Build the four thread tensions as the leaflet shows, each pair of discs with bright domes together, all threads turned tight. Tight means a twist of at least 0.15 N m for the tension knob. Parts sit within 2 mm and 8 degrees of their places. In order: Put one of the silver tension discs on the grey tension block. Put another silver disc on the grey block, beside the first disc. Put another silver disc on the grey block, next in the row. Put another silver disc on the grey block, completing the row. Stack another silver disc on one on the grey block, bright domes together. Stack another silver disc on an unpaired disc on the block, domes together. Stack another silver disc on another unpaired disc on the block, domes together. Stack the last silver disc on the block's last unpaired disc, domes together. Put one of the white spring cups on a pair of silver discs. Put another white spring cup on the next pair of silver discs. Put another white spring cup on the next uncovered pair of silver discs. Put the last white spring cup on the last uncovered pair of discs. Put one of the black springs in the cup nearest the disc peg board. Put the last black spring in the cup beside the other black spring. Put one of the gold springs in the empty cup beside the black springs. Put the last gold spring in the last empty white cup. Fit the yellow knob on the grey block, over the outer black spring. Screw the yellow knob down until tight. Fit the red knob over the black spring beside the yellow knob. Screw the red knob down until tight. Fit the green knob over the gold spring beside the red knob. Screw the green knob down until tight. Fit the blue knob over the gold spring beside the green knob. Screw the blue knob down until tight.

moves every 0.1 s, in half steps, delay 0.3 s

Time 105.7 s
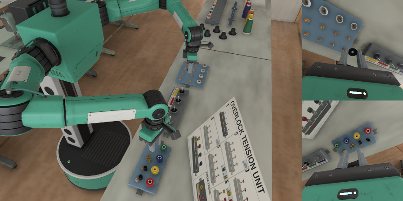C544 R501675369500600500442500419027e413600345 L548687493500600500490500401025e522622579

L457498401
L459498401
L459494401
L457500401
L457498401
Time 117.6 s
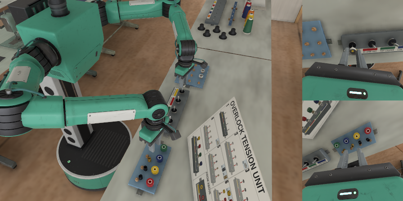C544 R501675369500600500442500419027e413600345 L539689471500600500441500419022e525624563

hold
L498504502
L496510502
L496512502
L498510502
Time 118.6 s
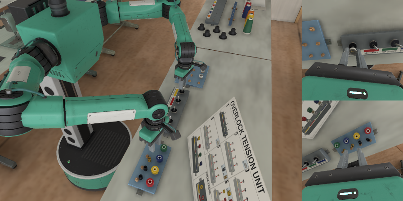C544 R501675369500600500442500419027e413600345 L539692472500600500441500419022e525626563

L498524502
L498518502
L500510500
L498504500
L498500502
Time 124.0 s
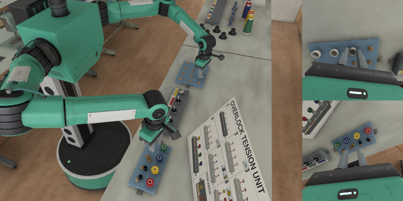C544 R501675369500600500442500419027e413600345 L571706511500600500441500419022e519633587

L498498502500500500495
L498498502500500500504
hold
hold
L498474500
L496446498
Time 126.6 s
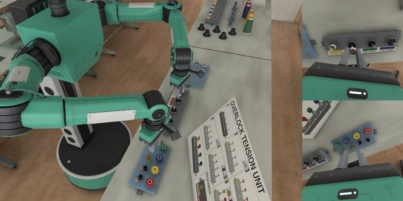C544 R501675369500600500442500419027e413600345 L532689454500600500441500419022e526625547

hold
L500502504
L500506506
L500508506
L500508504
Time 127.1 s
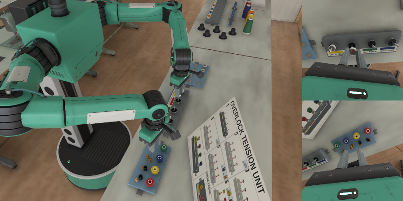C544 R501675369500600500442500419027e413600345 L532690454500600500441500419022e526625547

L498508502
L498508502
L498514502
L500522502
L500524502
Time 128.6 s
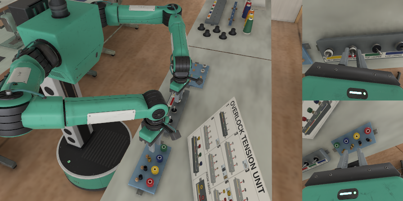C544 R501675369500600500442500419027e412601345 L532699455500600500441500419022e526629546

hold
L500494504
L500474504
L500452504500498500500
L503442510
L511446521500498500500
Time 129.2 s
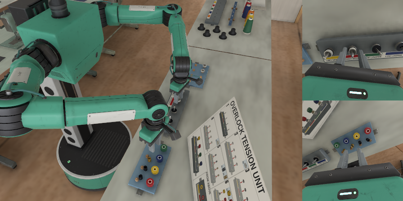C544 R501675369500600500442500419027e412601345 L532698455500600500441500419034e526628546

L528464550500498500500
L547480576500498500500
L556492590500496500500
L556500592
L554506592500498500500
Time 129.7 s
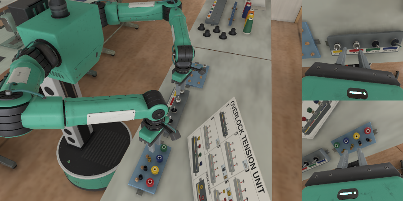C544 R501675369500600500442500419027e412601345 L537687462500600500443500418034e526623556

L554512590500498500500e489506565
L556516590500498500500e488502559
L556516590500498500500
L556518590500496500500
L554518590
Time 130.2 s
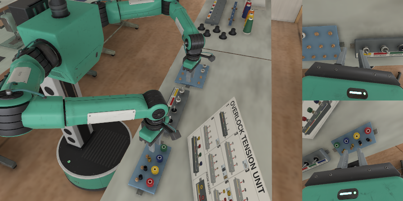C544 R501675369500600500442500419027e412601345 L552688486500600500445500417034e523624576

L554518590500498498500
L554518588500496498500
L548518580
L541520569
L529522548500498500500
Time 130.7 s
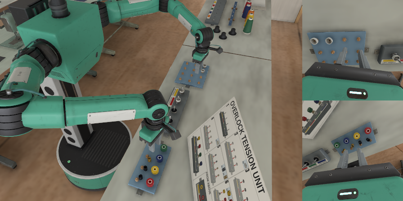C544 R501675369500600500442500419027e412601345 L567693510500600499447499415034e518627590

L514524527
L503514510
L500504502
hold
hold
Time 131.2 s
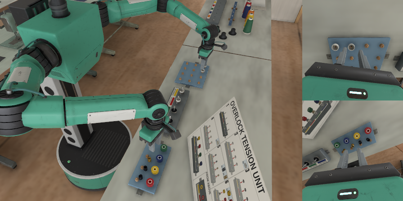C544 R501675369500600500442500419027e412601345 L576700524499600499449499414034e516630595

Re508494501 L498512500e505498492
L498524502
L498528502
L496526502
L498512500
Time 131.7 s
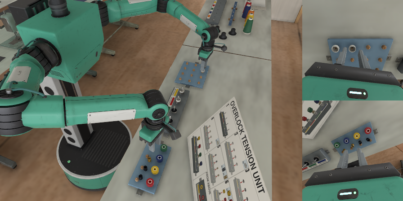C544 R501675369500600500442500419027e413600345 L576702524500600499448499414034e516630594

hold
hold
L498498502500500498495
hold
L498498500500500500495
hold
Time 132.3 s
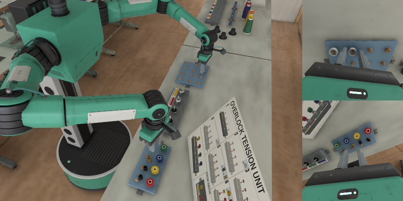C544 R501675369500600500442500419027e413600345 L576706524500600500448500414034e516632594

L498498500500500500495
L498498502
hold
hold
L498498500500500500495
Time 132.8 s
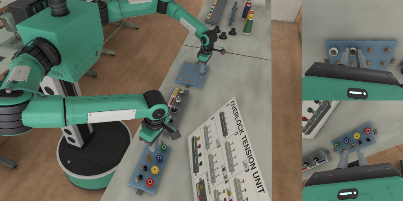C544 R501675369500600500442500419027e413600345 L576706524500600500448500414023e516632594

hold
L498498500500500500504
L498494502
L498474500
L496448498
L489424485
L480414471
L468426448
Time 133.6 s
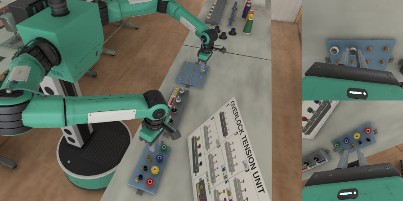C544 R501675369500600500442500419027e413600345 L576701524500600500448500414022e516630594

L457450429
L450474416
L446490410e522490441
L444496410
L446496410
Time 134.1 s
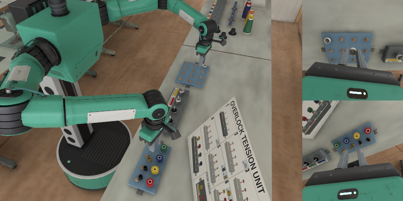C544 R501675369500600500442500419027e413600345 L567685509500600500449500414022e519624588

L446500412
L446500412
L444498412
L444498410
L446498412e510498416
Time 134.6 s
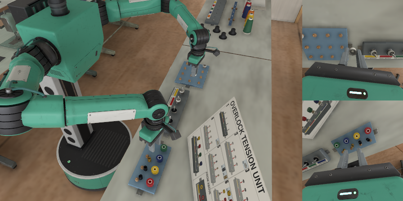C544 R501675369500600500442500419027e413599345 L553685484500600500449500414022e524623572

R498498502 L446498412e506498414
L446498412e502498414
L446500412
L448496414
L450500420
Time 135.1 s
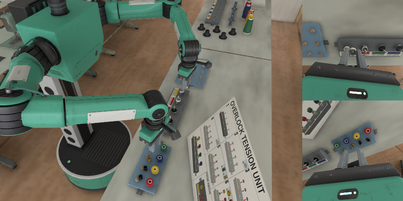C544 R501675369500600500442500419027e413600345 L539686459500600500449500414022e526623551

L457502433
L468508448
L480514471
L491520491
L498514502
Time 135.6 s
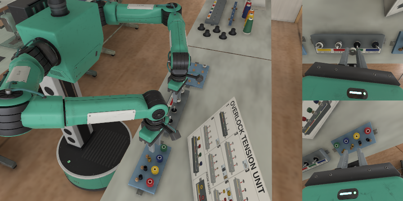C544 R501675369500600500442500419027e413600345 L527686439500600500448500414022e524623531

hold
hold
hold
hold
hold
hold
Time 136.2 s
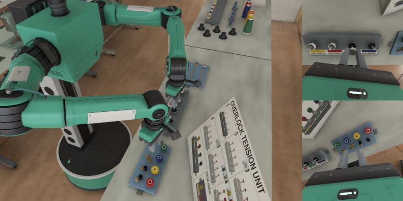C544 R501675369500600500442500419027e413600345 L526689437500600500449500414022e524625530

L500498504
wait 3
L498502504
L498506506
L498508506
L498506504
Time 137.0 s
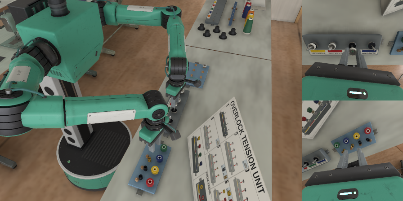C544 R501675369500600500442500419027e413600345 L526689437500600500448500414022e524625530

L498508502
L498510502
L498514502
L500520504
L500524504
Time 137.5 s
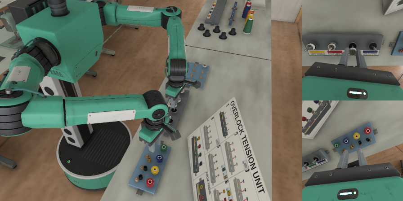C544 R501675369500600500442500419027e413600345 L526692438500600500449500414022e524627530

L498524502
L498518502
L498512502
hold
hold
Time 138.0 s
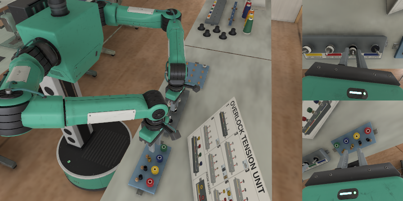C544 R501675369500600500442500419027e413600345 L526698438500600500448500414022e524630530

hold
L500498504500500500512
hold
hold
hold
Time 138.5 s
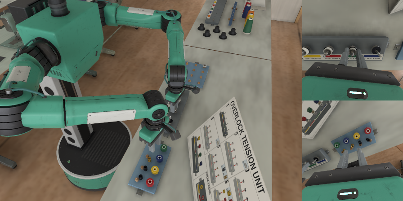C544 R501675369500600500442500419027e413600345 L526699438500600500448500414024e523630530

L498486502500498500500
L498462502500496500500
L502446506500494500500
L505444514500492500500
L518454535500492500500
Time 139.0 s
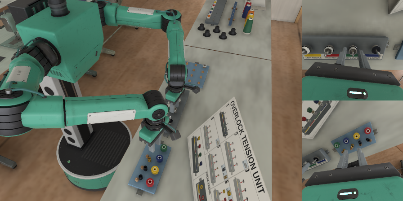C544 R501675369500600500442500419027e413600345 L526696438500600500450500414034e524629530

L534472563500490500500
L546488586500490500500
L549496594500490502500e506492581
Re506502502 L549498594500490502500e504494581
L550496592500490500500
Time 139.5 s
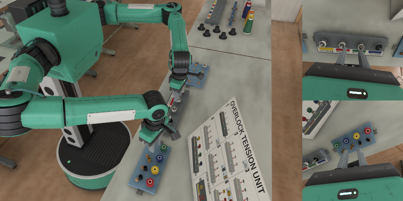C544 R501675369500600500442500419027e413600345 L533686450501600500457500410034e525624542

L548498592500490500500
L547504594502492500500
L550504592500492500500
L552508592500490498500
L550512592500490498500
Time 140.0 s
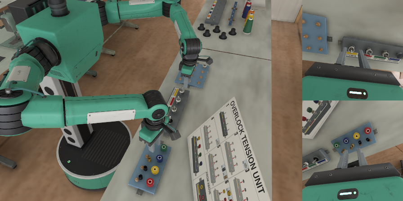C544 R501675369500600500442500419027e413600345 L546686474500600500465500406034e525623565

L548514592500490500500
L548514592502490500500
L550514590502490500500e485504547
L550514590500490500500e483504547
L548512590500490500500e483504543
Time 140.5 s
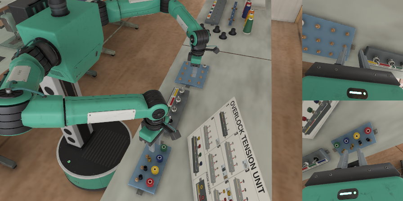C544 R501675369500600500442500419027e413600345 L560690499500600500474500403034e521626583

L548512592500490500500e483508539
L550512590500490498500e486506533
L544514585500490498500
L541514575500492500500
L530520558500492500500
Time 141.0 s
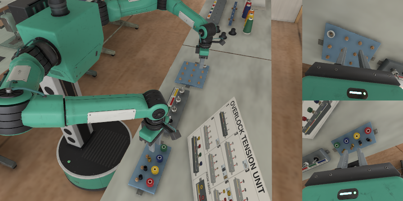C544 R501675369500600500442500419027e413599345 L573694524500600500483500401034e516627596

L518524535502494498500
L507518519502496498500
L502506506
hold
hold
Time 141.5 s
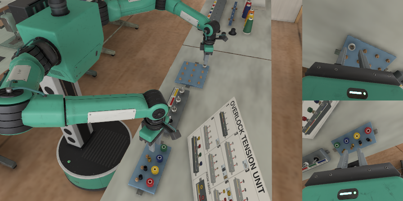C544 R501675369500600500442500419027e413599345 L580700537500600500489500401034e513629600

hold
hold
L498498498
hold
L496498498
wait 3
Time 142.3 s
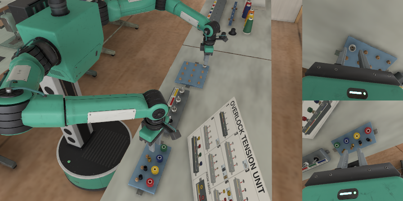C544 R501675369500600500442500419027e413599345 L581700537500600500489500401034e513629600

L500514502
L500528504
L498530504
L498522502
L496512500
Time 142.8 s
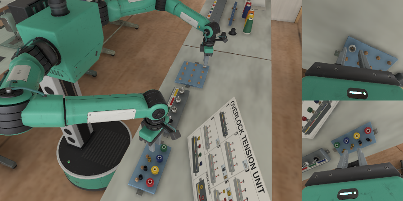C544 R501675369500600500442500419027e413599345 L581703537500600500490500401034e514630599

hold
hold
L498498502500500500495
hold
L498498500500500500495
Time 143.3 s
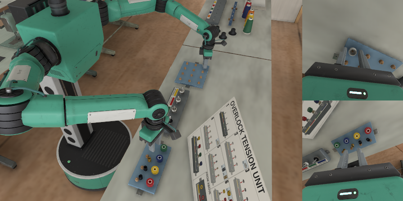C544 R501675369500600500442500419027e413599345 L580706537500600500489500401034e514632599

hold
L498498500500500500495
hold
L498498500500500500495
hold
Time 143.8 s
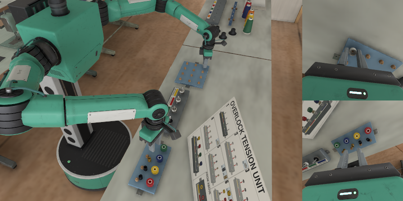C544 R501675369500600500442500419027e413599345 L581706537500600500489500401022e514632599

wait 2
L498472500
L496442498
L489418483
L478412464
L464428437500500500500e512470477
L456454417e517476465
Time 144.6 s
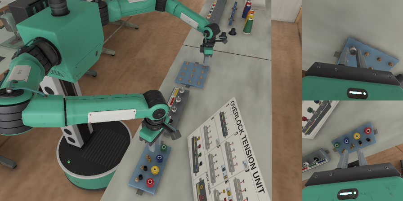C544 R501675369500600500442500419027e413599345 L580699536500600500490500401022e513628600

L449478406
L447492404
L447498402
L447500404
L447498404
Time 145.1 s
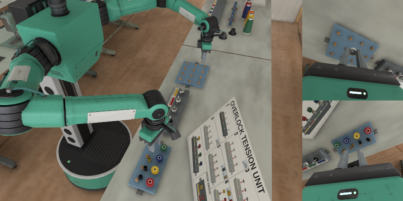C544 R501675369500600500442500419027e413600345 L570686516500600500490500401022e517623591

L445498404e521498431
L447498404e519492425
L447498404
L447498404
L447498404
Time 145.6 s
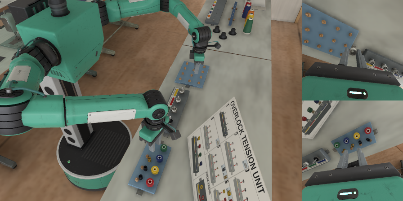C544 R501675369500600500442500419027e413600345 L556686490500600500490500401022e523622574

L447498406
L447498406
L447498404
L447498404
L447498404
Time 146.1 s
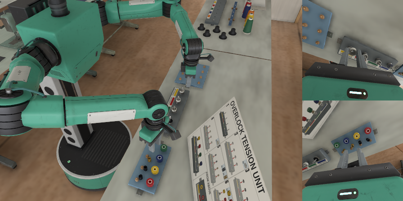C544 R501675369500600500442500419027e413600345 L542686464500600500490500401022e526623552

L447498406
L448498408e479498402
L450498410
L455500423
L464506441
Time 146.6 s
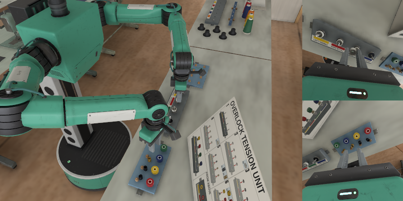C544 R501675369500600500442500419027e413600345 L528686437500600500490501401022e523623527

L480516467
L493520487
L498514500
hold
hold
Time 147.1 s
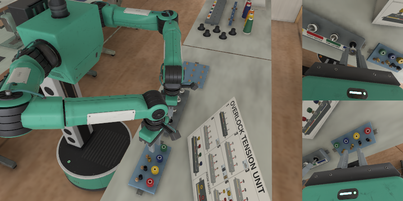C544 R501675369500600500442500419027e413600345 L520688420500600500490500401022e518625513

hold
hold
hold
L500498506
hold
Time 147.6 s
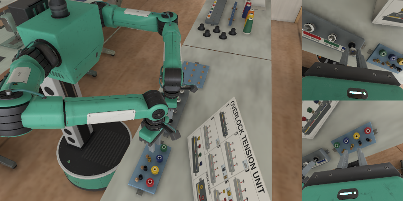C544 R501675369500600500442500419027e412600345 L520690420500600500490500401022e518625513

hold
hold
L498502504
L498506506
L498508506
L498508504
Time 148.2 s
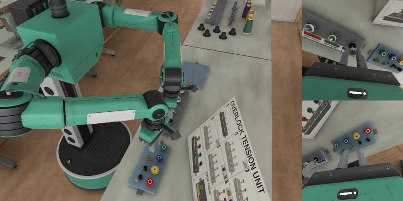C544 R501675369500600500442500419027e412600345 L520690421500600500490500401022e518625513

L498508504
L498508502
L500514502
L500520504
L500524504
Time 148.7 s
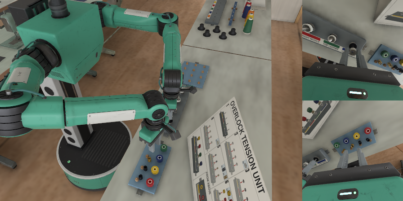C544 R501675369500600500442500419027e413600345 L520693421500600500490500401022e518627514

L498522502
L498518502
L498510502
L500504502
hold
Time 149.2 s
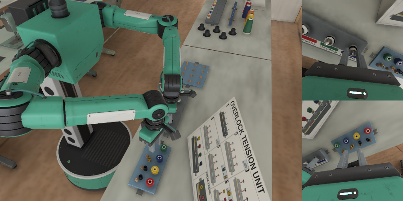C544 R501675369500600500442500419027e412600345 L520699421500600500490500401022e518630513

hold
L498498504
R498500502500504500500 L498498504500500500512
R492506497500520500500
R485516489500542500500 L500494502
R475528482500568500500 L498474502
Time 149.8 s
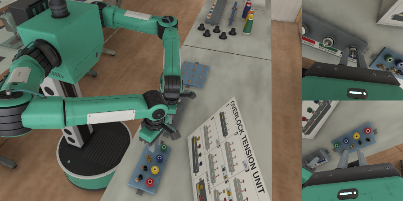C544 R501675369500600500442500419027e412601345 L520700421500600500490500401026e518631513

R468536476500586500500 L498450502500500500540
R462542471500596498500e473528484 L500426506500500500540
R462544471498598498500e471530484 L503412512500500500540
R464544471498598500500e475530486 L512410529500500500535
R468540476500598500500e477538486 L522418552
